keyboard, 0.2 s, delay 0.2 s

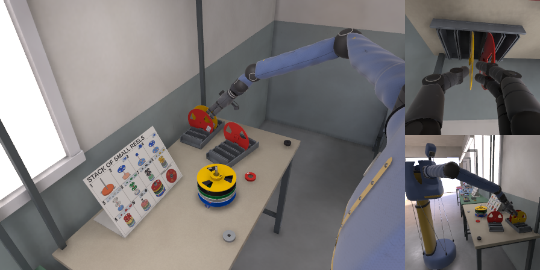R 19 877 1453, -57 76 30, -51 -5 -86, 12, tips 0 -18 177, 15 16 178, -15 16 178. Base. Camera 1040, -3 58 81, 100 4 0

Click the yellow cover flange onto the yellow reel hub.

> a1 f1 x9 thumb 0 6 0 index 0 -4 0 middle 0 -4 0
